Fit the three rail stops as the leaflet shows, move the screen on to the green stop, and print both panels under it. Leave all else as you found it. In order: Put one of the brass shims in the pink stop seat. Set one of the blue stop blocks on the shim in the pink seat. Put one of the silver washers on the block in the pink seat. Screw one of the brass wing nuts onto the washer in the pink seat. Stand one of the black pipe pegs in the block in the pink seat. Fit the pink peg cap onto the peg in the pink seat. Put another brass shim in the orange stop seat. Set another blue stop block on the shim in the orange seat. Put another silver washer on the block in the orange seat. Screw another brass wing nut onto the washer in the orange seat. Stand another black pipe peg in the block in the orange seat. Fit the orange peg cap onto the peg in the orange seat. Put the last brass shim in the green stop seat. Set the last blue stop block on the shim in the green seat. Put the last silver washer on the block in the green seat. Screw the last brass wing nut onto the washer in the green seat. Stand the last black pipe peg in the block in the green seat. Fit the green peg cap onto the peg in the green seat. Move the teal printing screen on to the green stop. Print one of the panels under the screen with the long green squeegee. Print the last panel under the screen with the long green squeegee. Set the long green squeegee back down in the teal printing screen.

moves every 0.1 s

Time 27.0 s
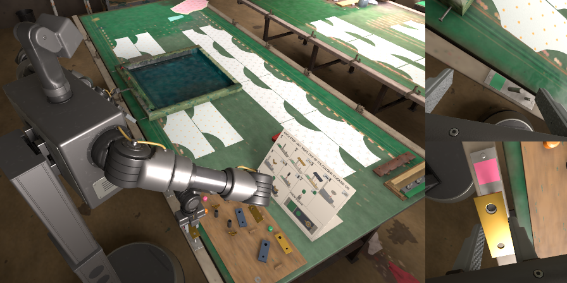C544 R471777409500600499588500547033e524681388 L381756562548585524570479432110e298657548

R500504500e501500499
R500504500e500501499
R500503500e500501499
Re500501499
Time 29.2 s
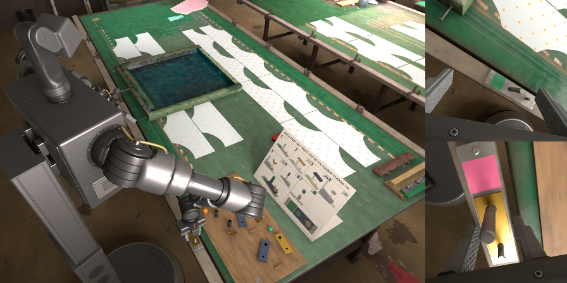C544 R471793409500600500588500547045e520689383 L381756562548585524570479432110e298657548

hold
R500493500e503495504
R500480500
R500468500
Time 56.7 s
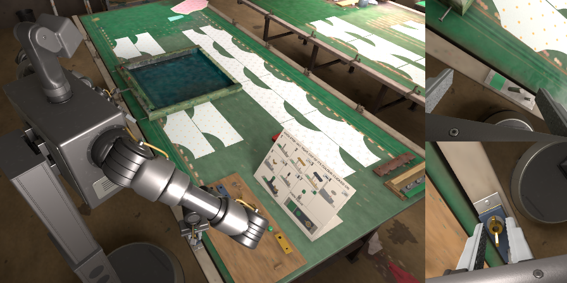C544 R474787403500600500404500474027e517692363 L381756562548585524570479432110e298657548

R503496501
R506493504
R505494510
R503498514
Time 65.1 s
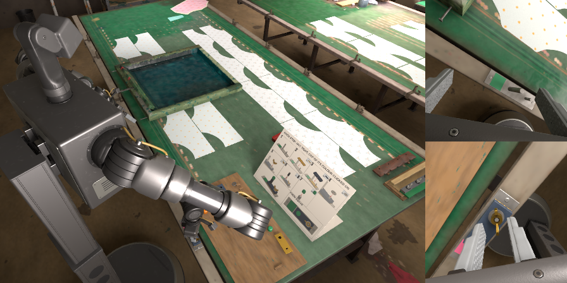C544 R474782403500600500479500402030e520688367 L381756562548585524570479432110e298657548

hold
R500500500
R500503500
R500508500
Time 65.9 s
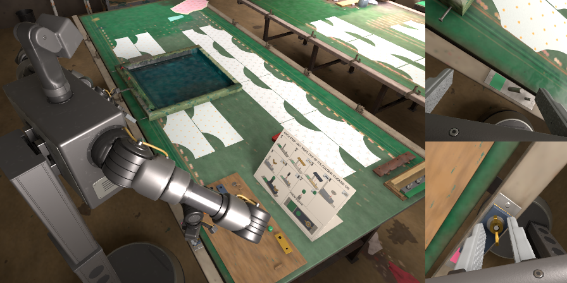C544 R474788403500600500479500402030e519690365 L381756562548585524570479432110e298657548

hold
hold
R500500500500500500470
hold
hold
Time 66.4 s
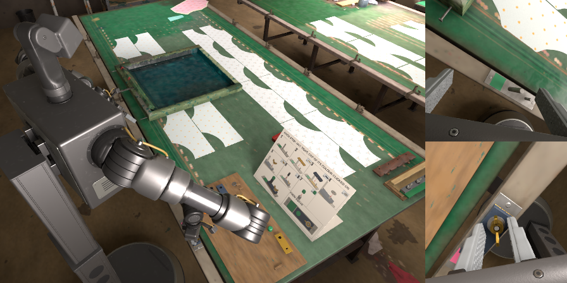C544 R474788403500600500479500402024e519690365 L381756562548585524570479432110e298657548

hold
hold
hold
R500500501500504500500
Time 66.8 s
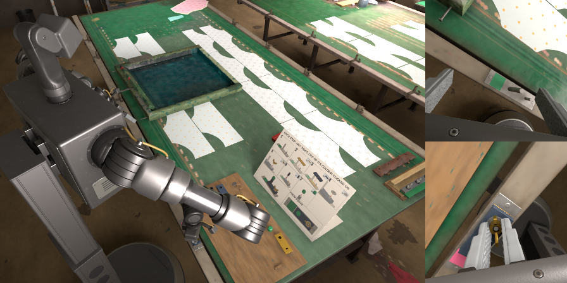C544 R474788403500600500478500402016e519690365 L381756562548585524570479432110e298657548

R500500501500522500500
R500500501500542500500
R500500501500553500500
R500500501500557500500e496504493
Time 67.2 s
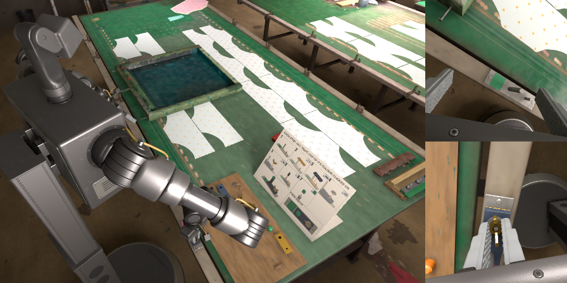C544 R474788403500600500428500430016e517692363 L381756562548585524570479432110e298657548

R500500501500557500500
R500500500500556500500
R500500500500557500500
R500500500500555500500e496504495
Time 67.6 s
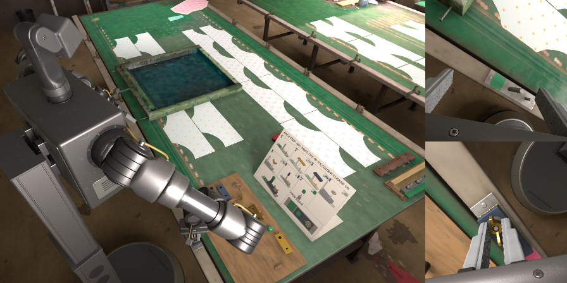C544 R474788403500600500400500503016e515694360 L381756562548585524570479432110e298657548

R500500500500548500500
R500500500500539500500
R499500500500535500500
R499500500500535500500
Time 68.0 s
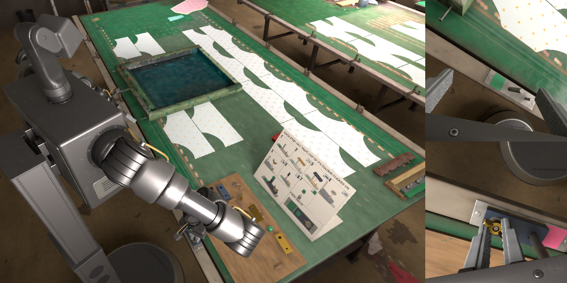C544 R474788403501600500416500554016e514695359 L381756562548585524570479432110e298657548

R499500500500535500500
R499500500500533501500
R499500501500523501500
hold
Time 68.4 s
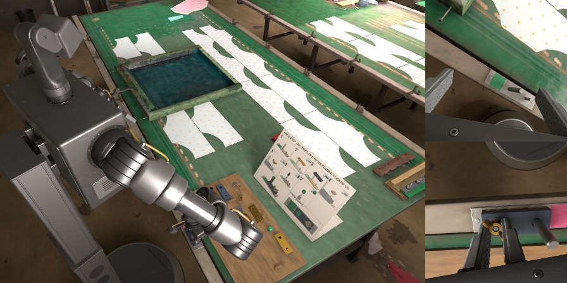C544 R474788403500600500440500580016e512696357 L381756562548585524570480432110e298657548

R500500500500500500500
hold
hold
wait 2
R500500500500501500514
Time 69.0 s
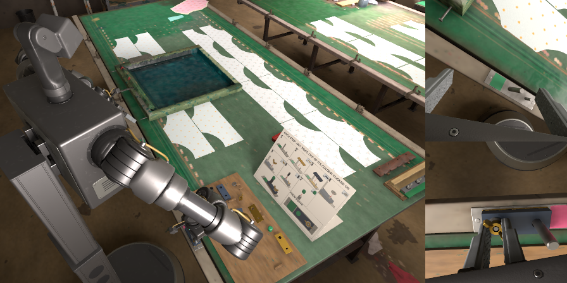C544 R474788403500600500438501578016e512696357 L381756562548585524570479432110e298657548

hold
hold
hold
hold
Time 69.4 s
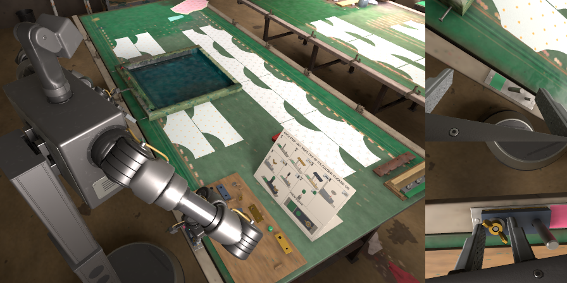C544 R474788403500600500439501579030e512697357 L381756562548585524570479432110e298657548

R500491500
R500478500
R503468502500498500503
R506463503500495500500e519478517
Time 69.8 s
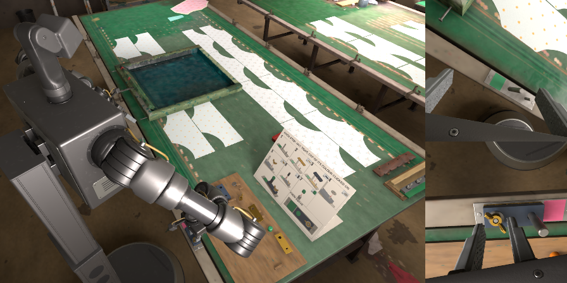C544 R474781403500600500438500578030e515694359 L381756562548585524570479432110e298657548

R520469510500493500500e525468521
R537480519500491500500e523466515
R549491526500489500500e516473508
R552497528500488500500e511480506
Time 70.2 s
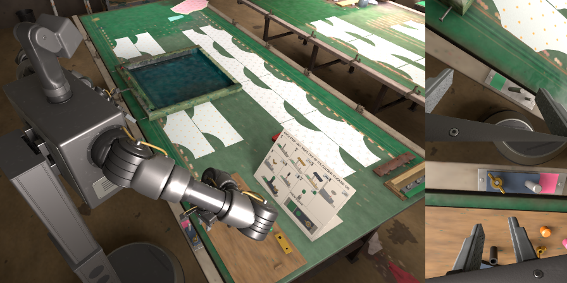C544 R487771410500600500429500570033e523682364 L381757563548585524570479432110e298657548

R553501529500488500500
R552503529500489500500
R540514523500490500500
R527528516501492500500
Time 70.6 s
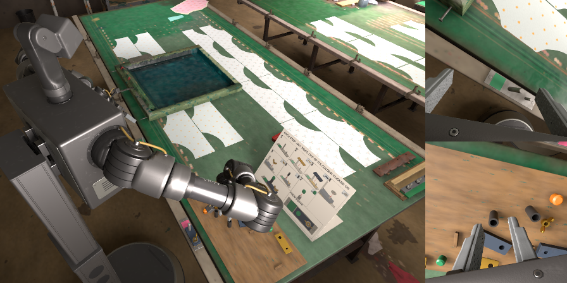C544 R507773421500600500419500558033e526678369 L381756562548585524570479432110e298657548

R512532507500494500500
R504525501500497499500
R500514499
hold
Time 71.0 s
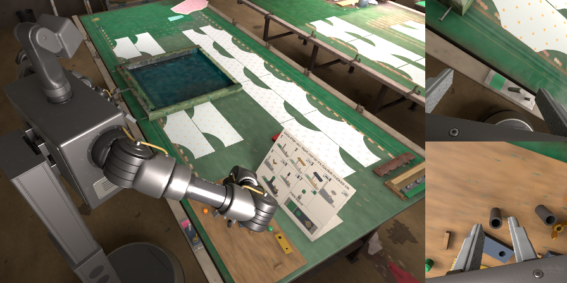C544 R511784423500600500415500553033e524683371 L381756562548585524570480432110e298657548

R499501500
hold
hold
R500512500
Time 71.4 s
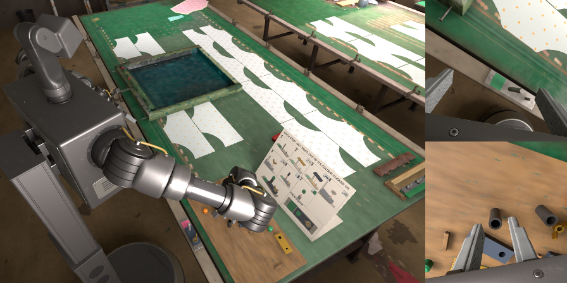C544 R511784423500600500416500554033e524683371 L381756562548585524570479432110e298657548

R501524500
R500526500
R501520501
R500511501
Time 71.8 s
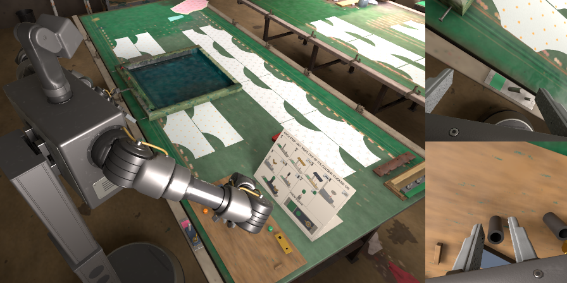C544 R511793423500600500416500554033e521688373 L381756562548585524570479432110e298657548

R500504500501500500467
hold
R500499499500500500500
hold
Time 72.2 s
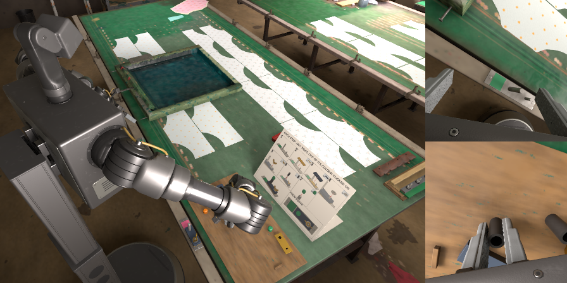C544 R511794423500600501416500554019e521689373 L381756562548585524570479432110e298657548

R500500501
hold
R500499500
R500494500
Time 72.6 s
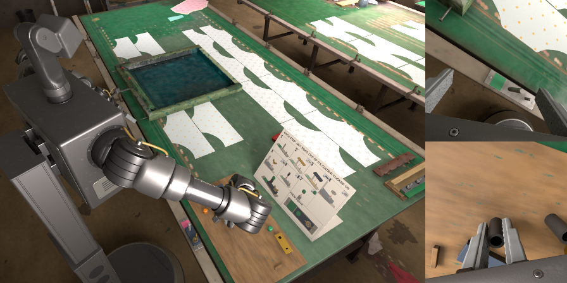C544 R511794423500600500415500553018e521689373 L381756562548585524570479432110e298657548

R500487500500499500500
R500474500500496500500
R498462499500492500500
R488454497500484500500
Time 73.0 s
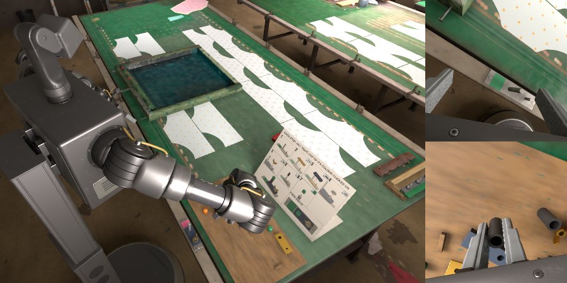C544 R511784423500600501413500549018e523684371 L381756562548585524570479432110e298657548

R473456494500476500500
R456470491499470500500
R444487488499467500500
R438498488499467500500e494514520
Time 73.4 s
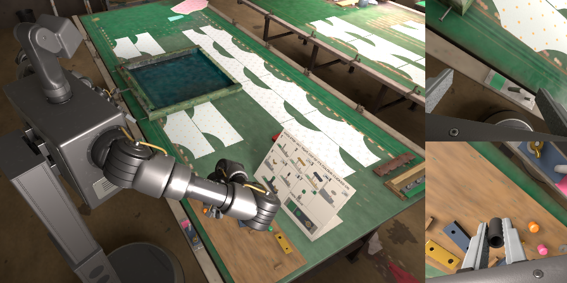C544 R495772420501600501401500512018e525681371 L381756562548585524570479432110e298657548

R438501489500469500500e495511532
R445502490500475500500e496507540
R454502491500481500500e493508538
R469504493499488501500e492508527
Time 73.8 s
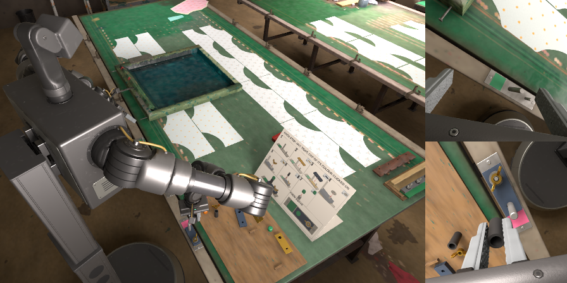C544 R472772416501600501403501475018e523685385 L381756562548585524570479432110e298657548

R483505496e494506516
R493504498500499500500e498503507
hold
hold
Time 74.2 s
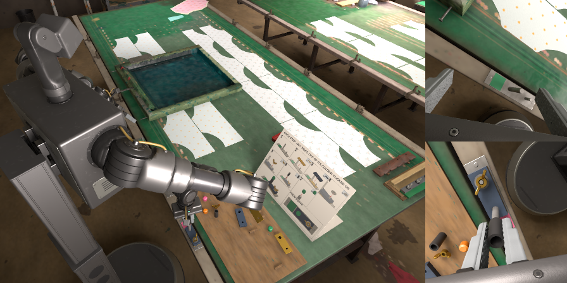C544 R467774415501600501404501470018e521686389 L381756562548585524570479432110e298657548

hold
hold
R500500500
R500501500
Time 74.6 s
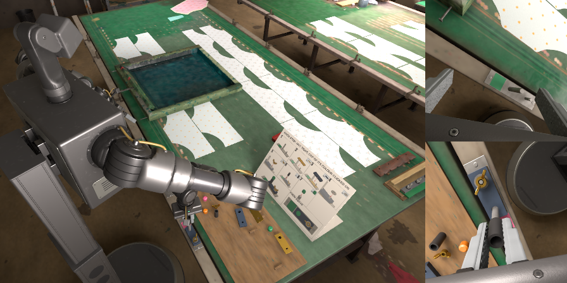C544 R467774415500600501404501471018e521687389 L381756562548585524570479432110e298657548

R500503500
R500504500
R501504500
R501504500
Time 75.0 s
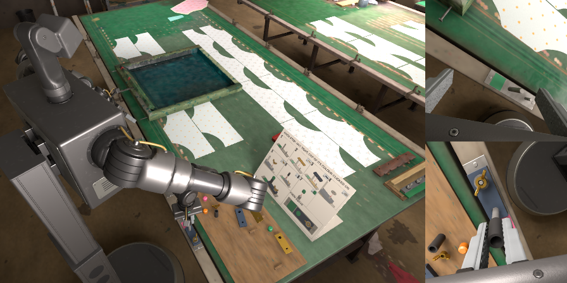C544 R468776415500600501404501470018e521687388 L381756562548585524570479432110e298657548

R500503500
hold
hold
R500508500
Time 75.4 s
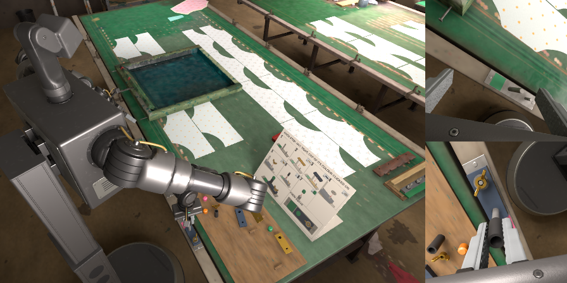C544 R468776415500600501404501470018e521688388 L381756562548585524570479432110e298657548

R500516500
R500520500
R500520500500500501500
R500517500
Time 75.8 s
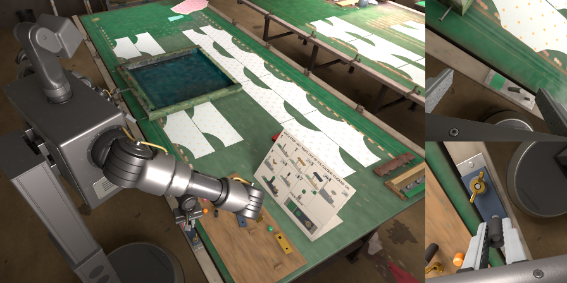C544 R468785415500600500404500471018e519691385 L381756562548585524570479432110e298657548

R500513500
R500507500
hold
hold
R500500500500500500512
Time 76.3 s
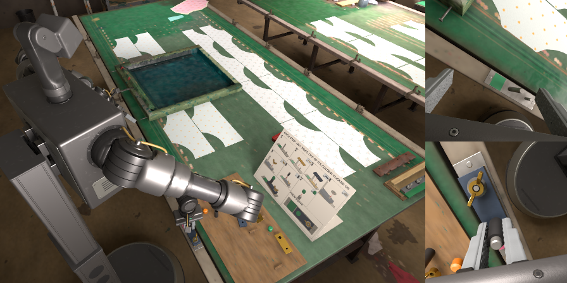C544 R468787415500600501404500471018e518693383 L381756562548585524570479432110e298657548

hold
hold
hold
R499498500
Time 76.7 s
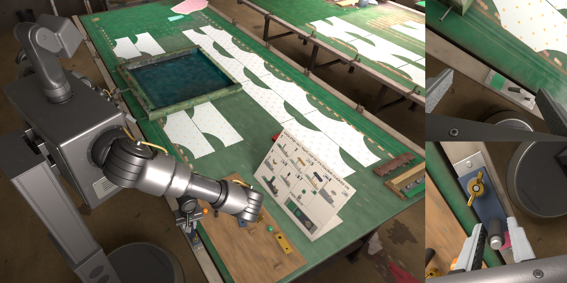C544 R468787415500600500404500471030e518693383 L381756562548585524570479432110e298657548

R499487500
R500474501500500500504
R503465508e510480522
R506464517e511472536
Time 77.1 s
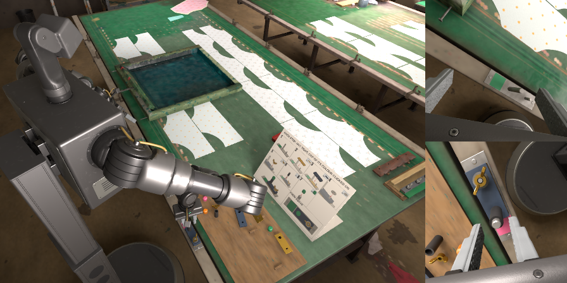C544 R468776417500600501404500471034e520689387 L381756562548585524570480432110e298657548

R513475534e508470543
R518488549
R520497556499500500500
R521500558
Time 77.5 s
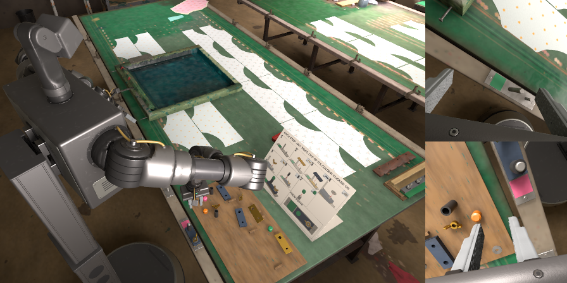C544 R475771436500600500404500471034e522679402 L381756563548585524570479432110e298657548

R521501557
R520505555
R515518542
R509531527
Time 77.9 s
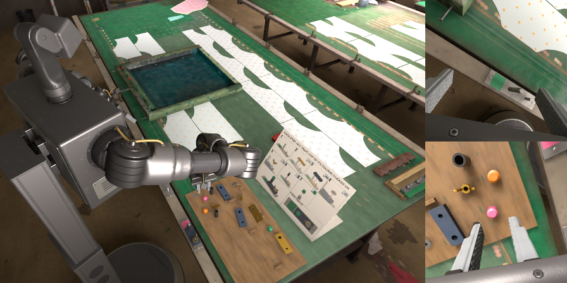C544 R483776456500600499404499471034e518678414 L381756563548585524570479432110e298657548

R504530511
R502522502
R500512498
hold
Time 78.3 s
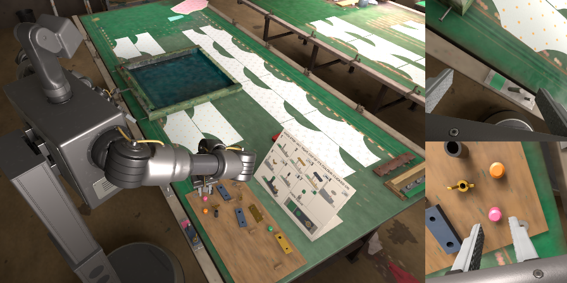C544 R483784458500600500404500471034e515684415 L381756562548585524570480432110e298657548

hold
hold
hold
R501508500
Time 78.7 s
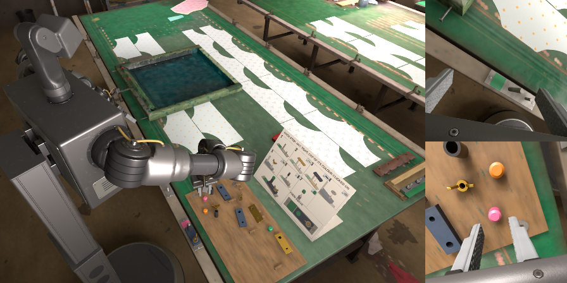C544 R483784458500600500404500471034e515684415 L381756563548585524570479432110e298657548

R501517501
R501524501
R501524500
R500519500
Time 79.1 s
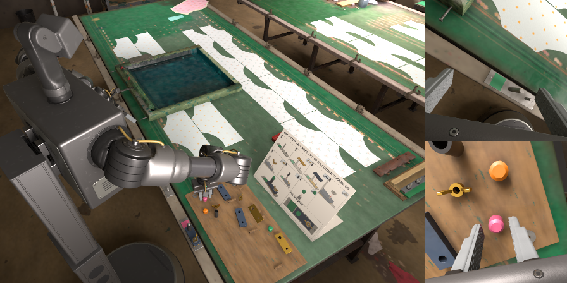C544 R484794458500600500404500471034e511689415 L381756562548585524570479432110e298657548

R500512500
R500506500
R500502500500500500466
hold
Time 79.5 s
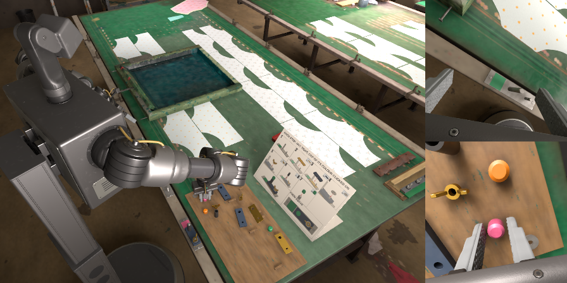C544 R484796458500600500404500470022e510691415 L381756562548585524570479432110e298657548

R500500500
hold
R500499500
R500494500
R500487500
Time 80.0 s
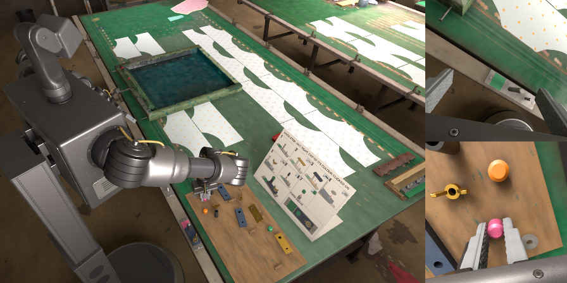C544 R484795458500600500404500470020e510690415 L381756562548585524570479432110e298657548

R500473500
R499461497
R496454486500499500500e519474493
R490456471
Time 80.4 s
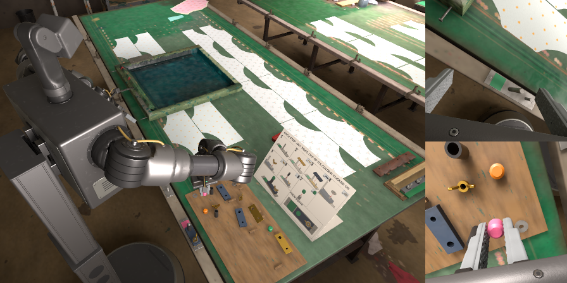C544 R483781456500600500405500470020e516683413 L381756563548585524570479432110e298657548

R484471454499499500500
R480489443499499500500
R478499437
R477501438500499500500e505510467
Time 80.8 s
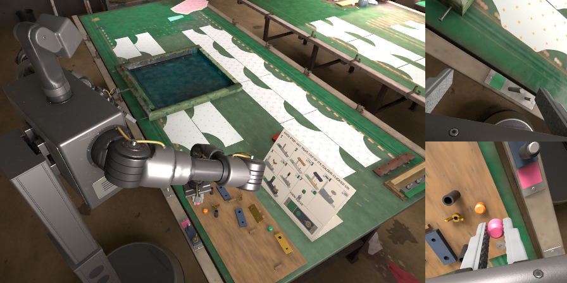C544 R475774436500600500405500469020e521682402 L381756562548585523570479432110e298657548

R480501444e503509471
R483502454
R488504468499499501500
R493506482
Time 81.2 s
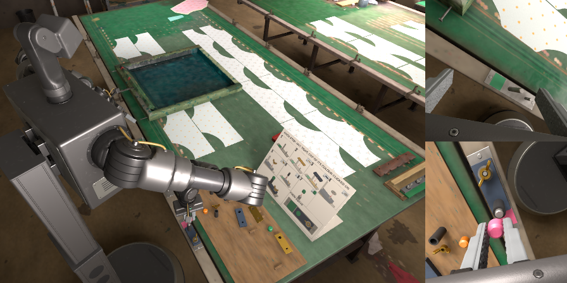C544 R468774417500600500405500468020e521686391 L381756562548585524570479432110e298657548

hold
R499502498
hold
hold
R500501500
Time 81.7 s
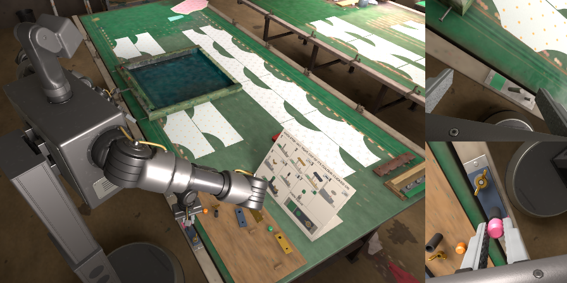C544 R467776415500600500405500467020e521687389 L381756562548585524570479432110e298657548

hold
R500503500
R500504501
R500504500
